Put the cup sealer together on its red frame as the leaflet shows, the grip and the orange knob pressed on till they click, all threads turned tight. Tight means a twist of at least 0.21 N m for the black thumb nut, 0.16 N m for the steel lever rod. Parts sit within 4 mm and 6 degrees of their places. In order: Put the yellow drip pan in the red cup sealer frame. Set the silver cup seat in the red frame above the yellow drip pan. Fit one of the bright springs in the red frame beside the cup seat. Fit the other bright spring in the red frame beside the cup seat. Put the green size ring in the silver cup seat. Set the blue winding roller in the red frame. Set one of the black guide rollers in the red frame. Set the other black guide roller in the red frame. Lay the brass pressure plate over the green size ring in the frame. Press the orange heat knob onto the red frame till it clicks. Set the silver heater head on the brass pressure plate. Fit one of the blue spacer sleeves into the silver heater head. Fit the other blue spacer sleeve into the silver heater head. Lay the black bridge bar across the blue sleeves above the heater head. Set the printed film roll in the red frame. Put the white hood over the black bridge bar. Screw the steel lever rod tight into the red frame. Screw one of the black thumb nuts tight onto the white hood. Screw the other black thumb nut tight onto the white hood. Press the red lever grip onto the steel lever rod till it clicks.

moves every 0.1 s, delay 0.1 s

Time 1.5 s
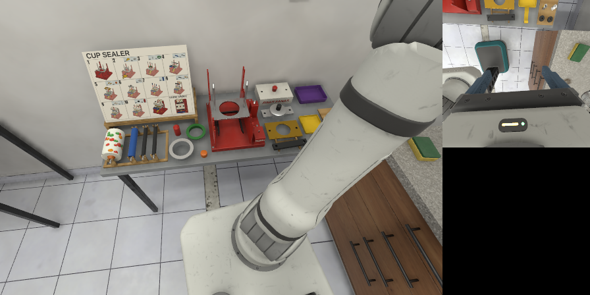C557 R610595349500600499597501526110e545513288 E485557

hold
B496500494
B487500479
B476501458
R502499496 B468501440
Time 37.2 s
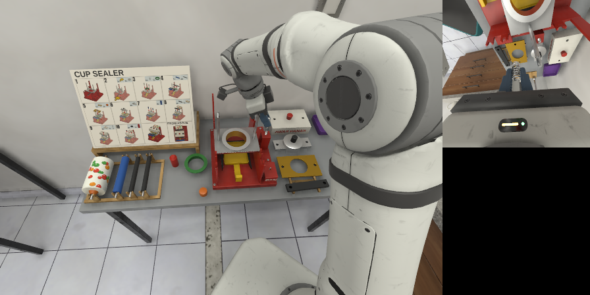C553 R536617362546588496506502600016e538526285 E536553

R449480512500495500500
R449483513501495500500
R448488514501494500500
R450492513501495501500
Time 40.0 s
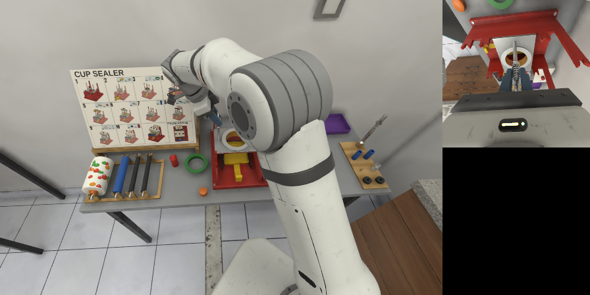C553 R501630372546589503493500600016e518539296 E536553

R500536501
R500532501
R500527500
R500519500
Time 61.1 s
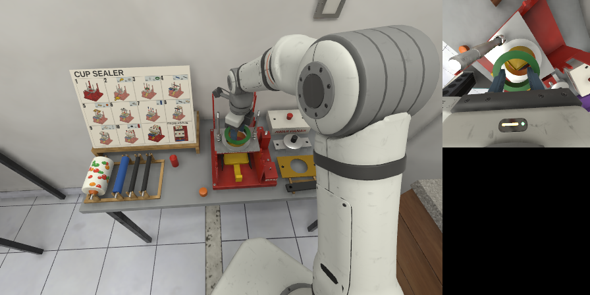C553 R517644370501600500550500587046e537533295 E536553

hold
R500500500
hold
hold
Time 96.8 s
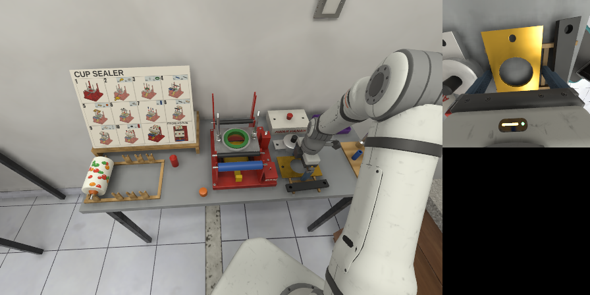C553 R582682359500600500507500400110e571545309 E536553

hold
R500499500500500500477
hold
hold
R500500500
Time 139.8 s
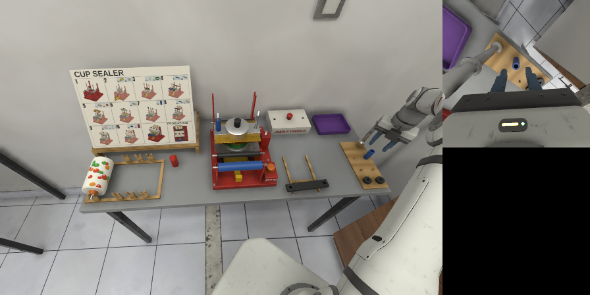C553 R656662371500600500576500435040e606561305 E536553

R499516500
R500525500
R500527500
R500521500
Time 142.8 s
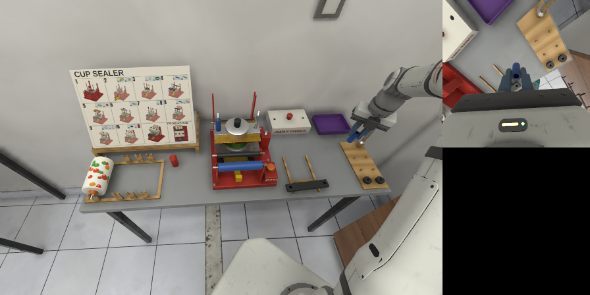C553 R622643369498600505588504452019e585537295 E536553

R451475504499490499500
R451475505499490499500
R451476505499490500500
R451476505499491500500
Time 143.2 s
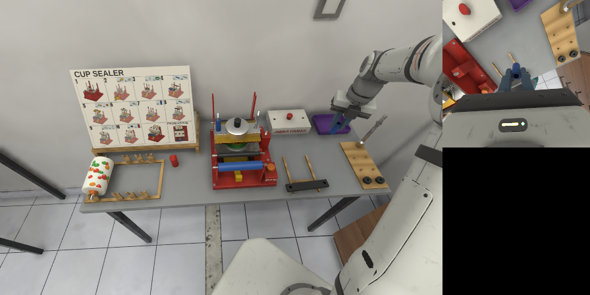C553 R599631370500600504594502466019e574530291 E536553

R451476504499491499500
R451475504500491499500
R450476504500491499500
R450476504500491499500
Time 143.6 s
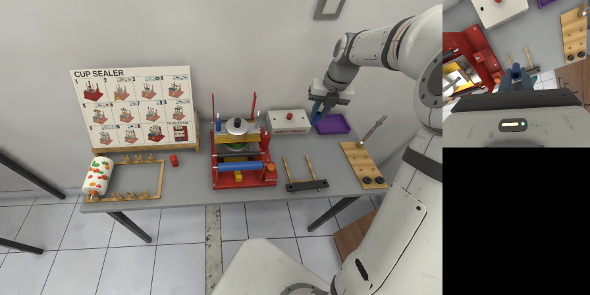C553 R579621372501600503598500479019e564526287 E536553

R450477504499491500500
R450478504499490500500
R450480503499490500500
R449482502499491500500
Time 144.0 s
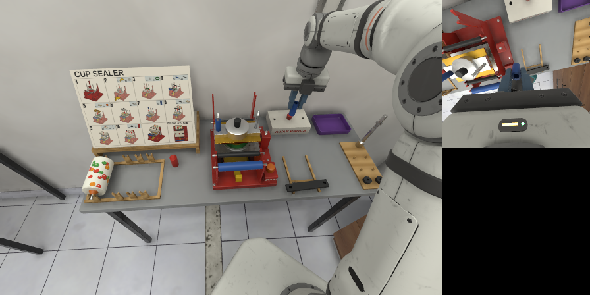C553 R558612374502600502600499493019e556524284 E536553

R449485501499492501500
R451489500499492502500
R462494499499494502500
R475498499499496501500
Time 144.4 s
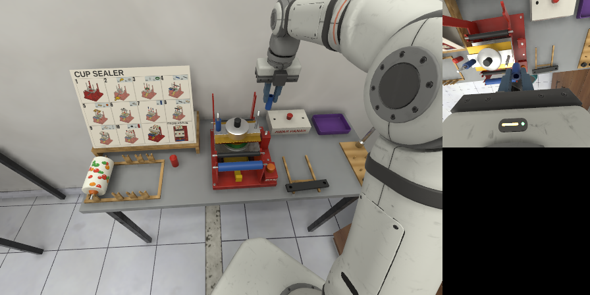C553 R538606374500600501600499505019e549524284 E536553

R488500499
hold
hold
R501499500
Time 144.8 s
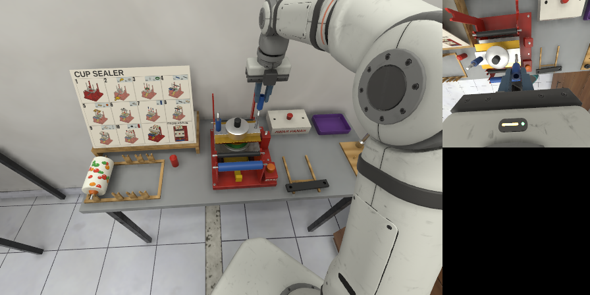C553 R533606374500600500600500507019e546524284 E536553

hold
R501501500
R501504500
R500508500
R500512500
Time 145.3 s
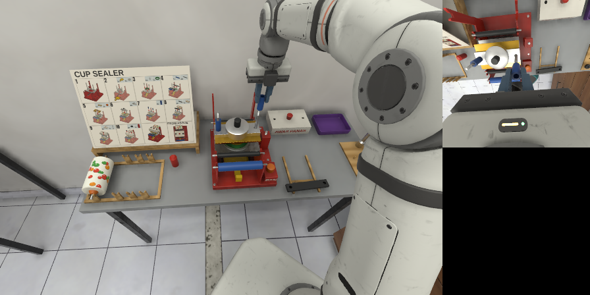C553 R533607374500600500600500507019e546524284 E536553

R500518501
R500525501
R500532500
R500535500
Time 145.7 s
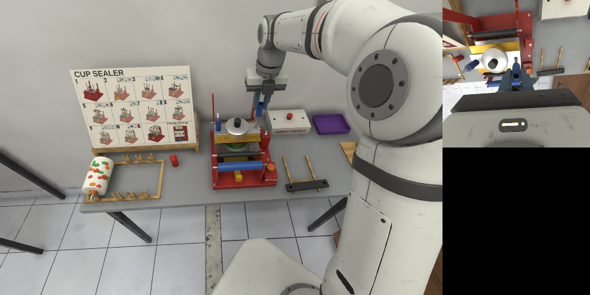C553 R533616374500600500600500507019e546525286 E536553

R500531500
R500526500
R500518500
R500512500
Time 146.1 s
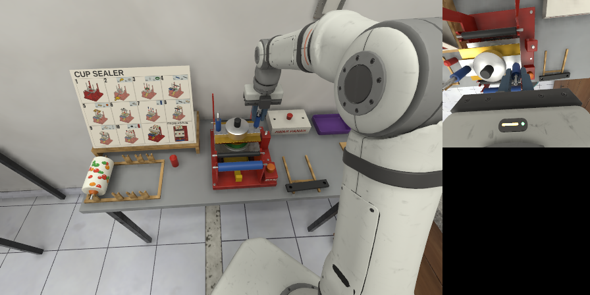C553 R533628374500600500600500507019e545528291 E536553

R500506500
hold
hold
R500501500500500500515
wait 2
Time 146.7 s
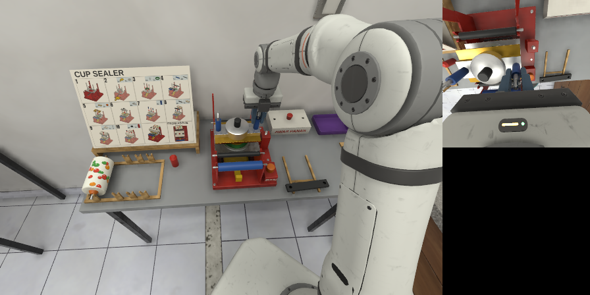C553 R533630374500600500600500507019e545529292 E536553

hold
hold
hold
hold
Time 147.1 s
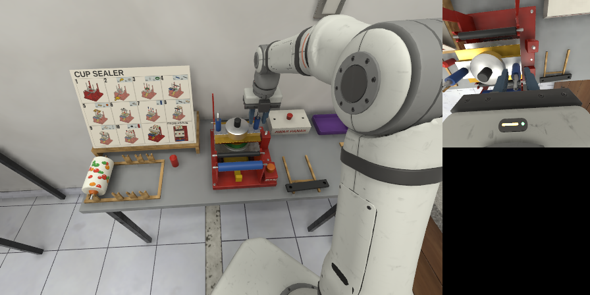C553 R533630374500600500600500507034e545529292 E536553

hold
R500492500
R500483500
R500470499500497500500
R501463497500494500506
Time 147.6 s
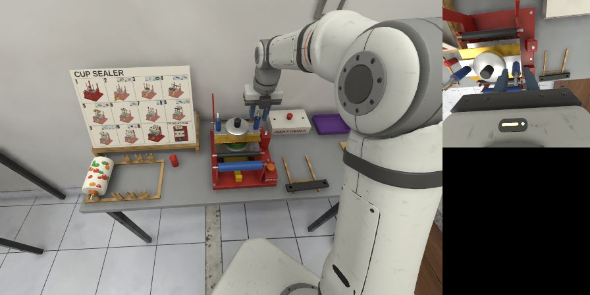C553 R533626374500600500600500507034e545528290 E536553

R502464495500489500500
R505474492500485501500
R510490488500483501500
R516505484500482500500
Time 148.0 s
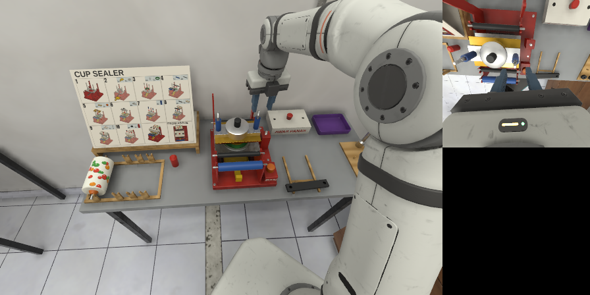C553 R534614372499600500598501521040e547524285 E536553

R520517482500481499500
R522523483500481499500
R524526483500481499500
R523526484500481499500
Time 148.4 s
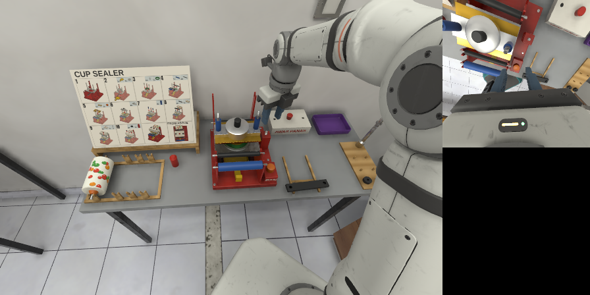C553 R543620364499600500587501550040e550522280 E536553

R523526485500481500500
R523526485500481500500
R524527485500481499500
R524527484500480499500
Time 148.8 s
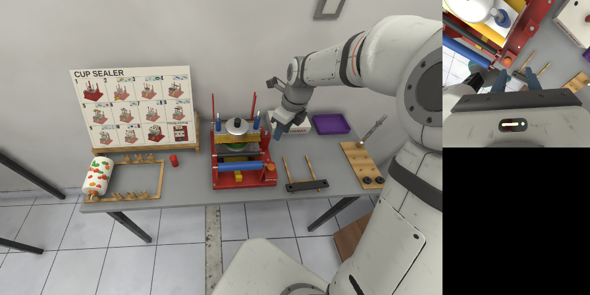C553 R551630359499600500572501569040e553522280 E536553

R523528484500480500500
R524528484500481500500
R524527485500481499500
R523527485500481499500
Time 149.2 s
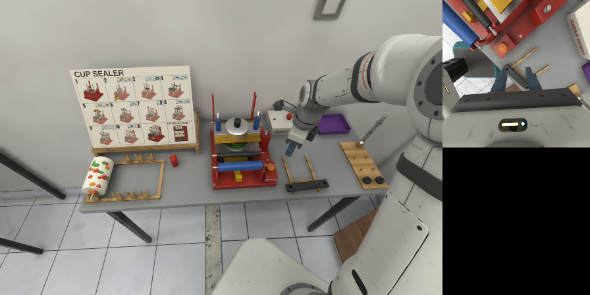C553 R561642352499600500550501587040e557522281 E536553

R523528484500481499500
R524528484500481499500
R524528484500480500500
R524528484501480500500
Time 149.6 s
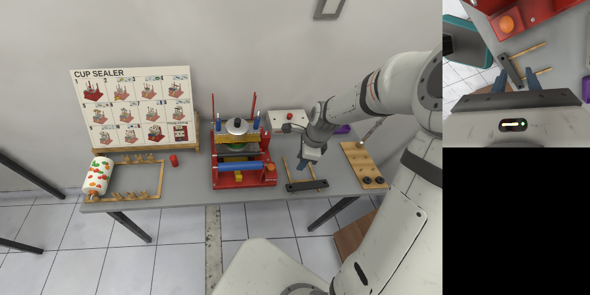C553 R572655345500600500521500598040e561525285 E536553

R524529483500481500500
R523527484500482499500
R519522488500485499500
R514516491500489499500
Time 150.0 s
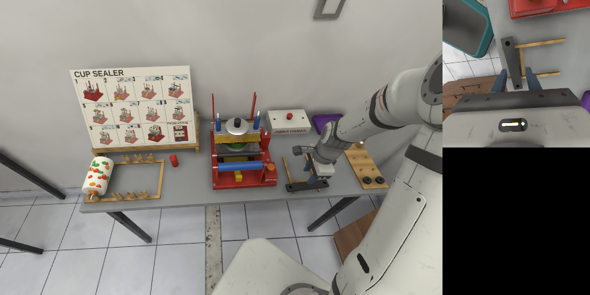C553 R581665339499600500497500600040e568528290 E536553

R507508495500494500500
hold
R500500500
hold
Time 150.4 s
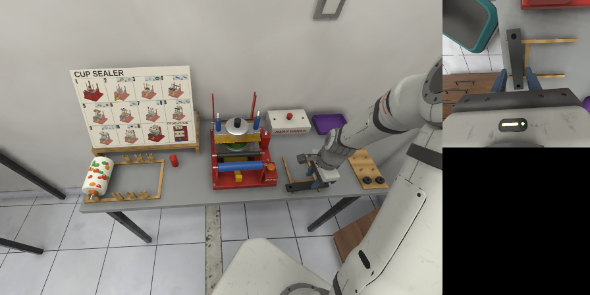C553 R585669336499600500486500599040e571530292 E536553

R500501500
R500508500
R500516501
R500524502
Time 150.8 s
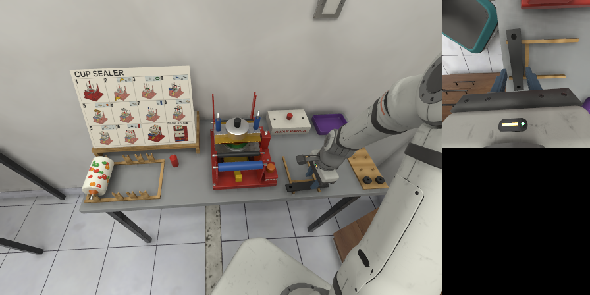C553 R585672337500600500486500599040e571531293 E536553

R500527501
R500522500
R500513500
hold
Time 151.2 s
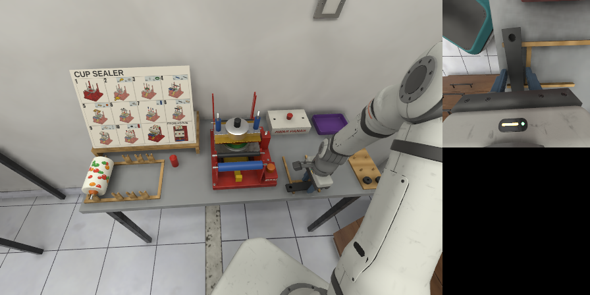C553 R585681337500600500487500599040e573537300 E536553

hold
hold
R500500499500500500476
hold
R500500500
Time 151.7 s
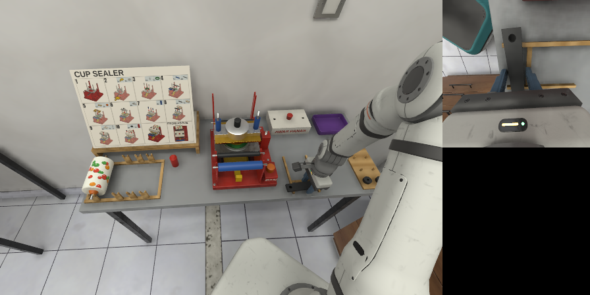C553 R585682337500600500487500599035e574538301 E536553

hold
hold
hold
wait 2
R499492500
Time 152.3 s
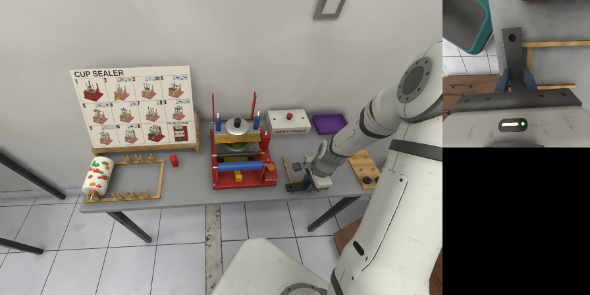C553 R585682337500600500487500599029e574538301 E536553

R498482501
R492467504
R485456508
R477452513500501500500
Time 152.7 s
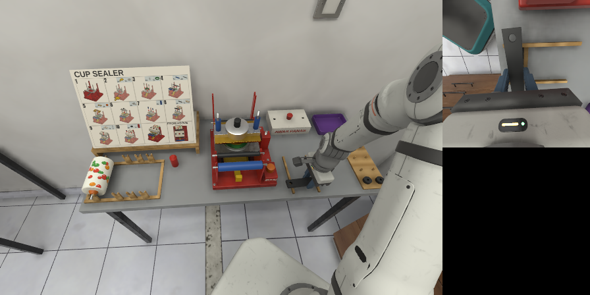C553 R582673338500600500487500599029e571534296 E536553

R472454516
R468456518500502501500
R467456519501502502500
R465458517
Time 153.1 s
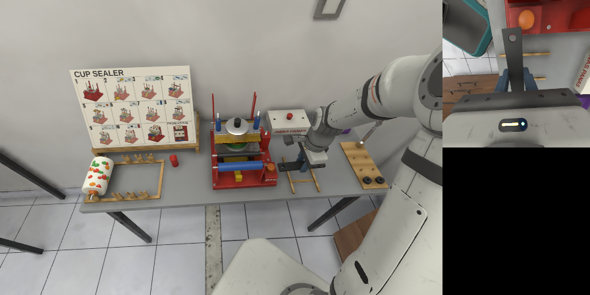C553 R571654345500600500489500599029e562525285 E536553

R463460516
R460462516499501501500
R458464516
R458465515
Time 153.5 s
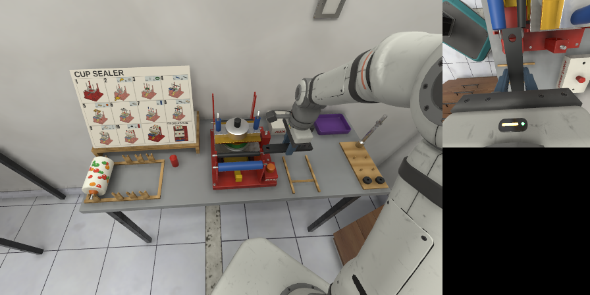C553 R555637351499600500490500600029e555521278 E536553

R457466514500500499500
R457466514499501499500
R457466515499502499500
R458467519500502499500
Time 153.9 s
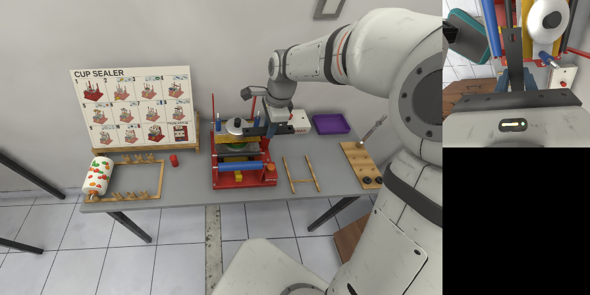C553 R537623357500600499491501600029e549520276 E536553

R460469523501502500500
R465478526
R471488527501500502500
R479499522
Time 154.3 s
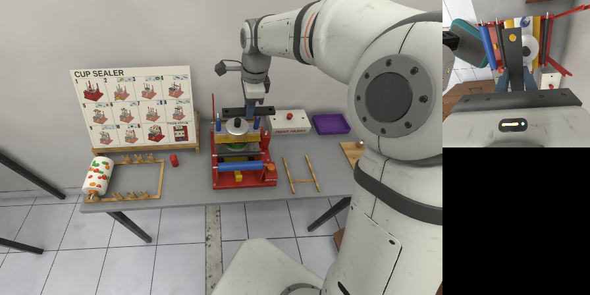C553 R523613366501600500494500600029e543522280 E536553

R486505514
R493505506500500500500
R498502502
hold
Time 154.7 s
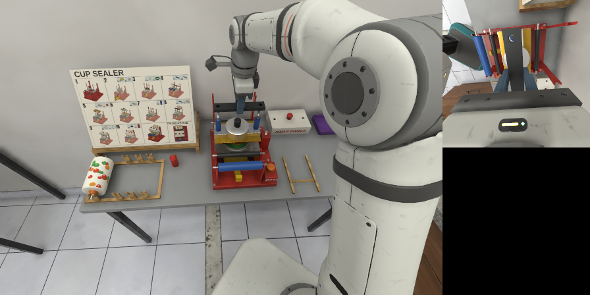C553 R516614372500600500493500600029e540526286 E536553

hold
hold
R500504500
R500510500
R500516500
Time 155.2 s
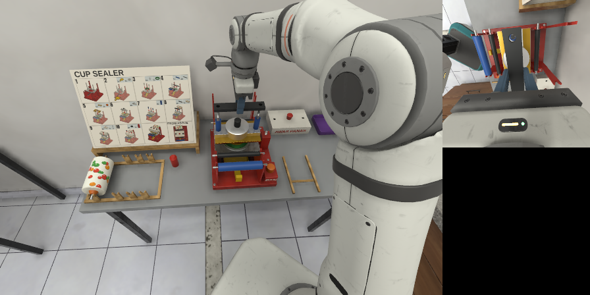C553 R516614372500600500493500600029e540526287 E536553

R500518500
R500519500
R500518500
R500514499
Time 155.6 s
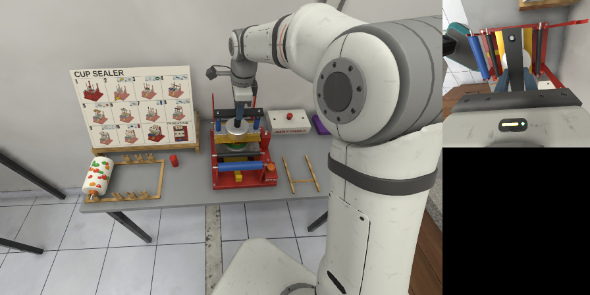C553 R516620373500600500493500600029e539528289 E536553

R500510499
R500505500
hold
hold
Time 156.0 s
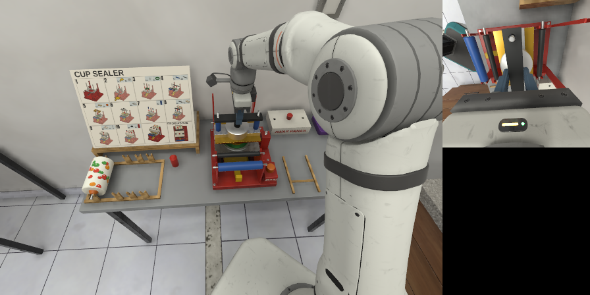C553 R516626372500600500493500600029e539529291 E536553

R500500500
hold
hold
hold
R500499500
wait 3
R500500500500500500513
hold
hold
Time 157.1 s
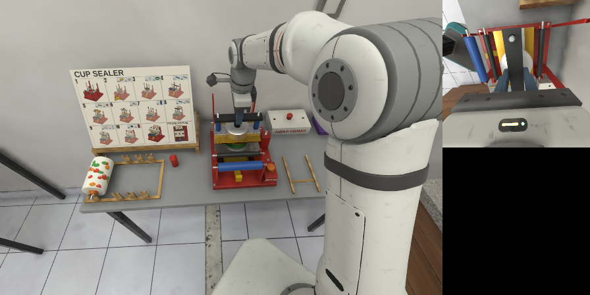C553 R516626372500600500493500600029e539529290 E536553

hold
hold
hold
R500492500
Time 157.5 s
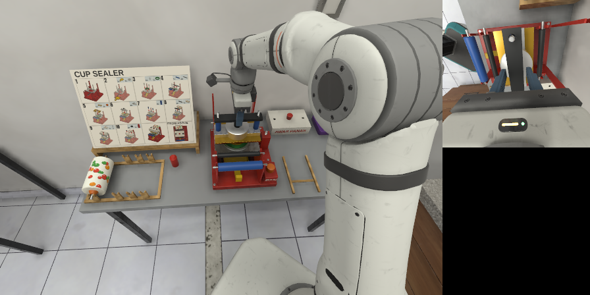C553 R516626372500600500493500600042e539529290 E536553

R499484500
R493476499500502500500
R485473499499506500540
R471476498498512500540
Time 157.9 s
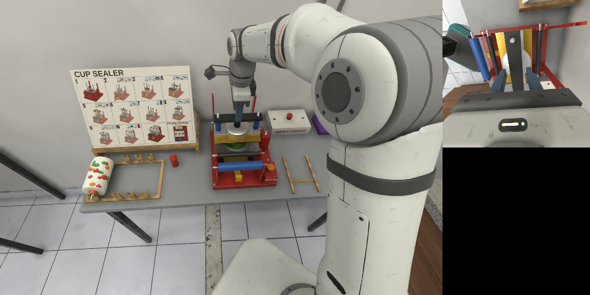C553 R514619372500600500495500600042e539528289 E536553

R459484496497516500540
R450495494497518501540
R446503492497518501540
R445511489497519501532
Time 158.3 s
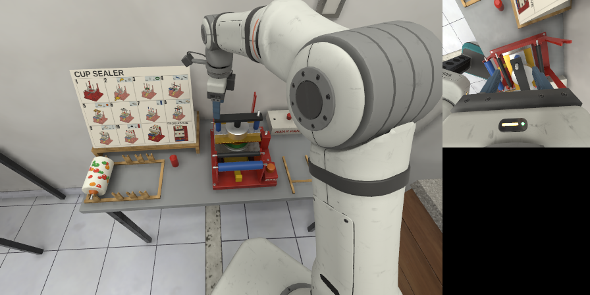C553 R497614370499600497518503598073e533529289 E536553

R445516487496519502500
R446521486496519502500
R448523486497519502500
R448523485497519502500
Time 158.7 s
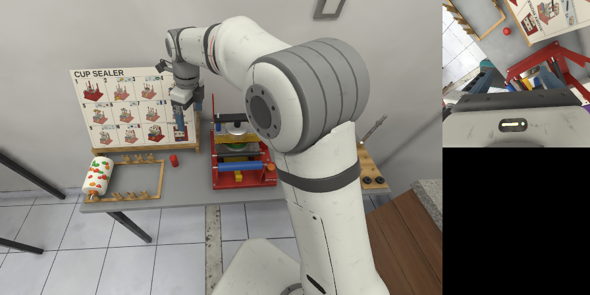C553 R474621365496600492544509589100e523534292 E536553

R448523485497519503500
R448523486497519503500
R448523486497519503500
R448523486498519503500
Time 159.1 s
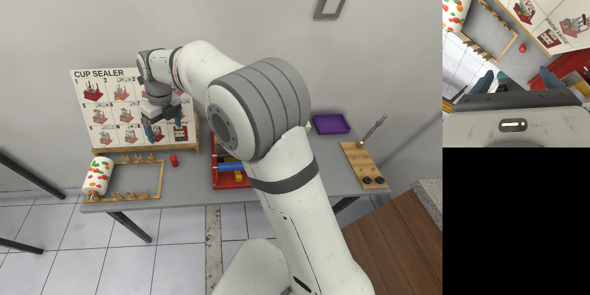C553 R453630359491599490567513573100e512541294 E536553

R448523486498519503500
R448523487498519503500
R448523487498519504500
R448523487498518504500
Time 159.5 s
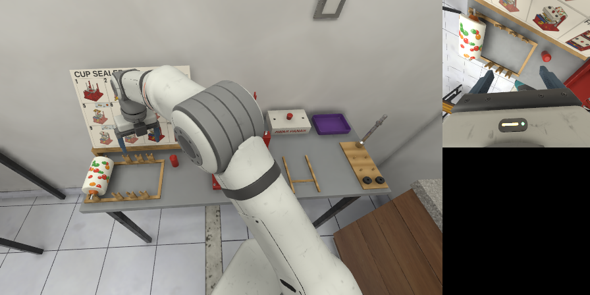C553 R431640353485598490583518552100e501549295 E536553

R448523486498518504500
R448523486499518504500
R448522487499519504500
R449521487499518504500
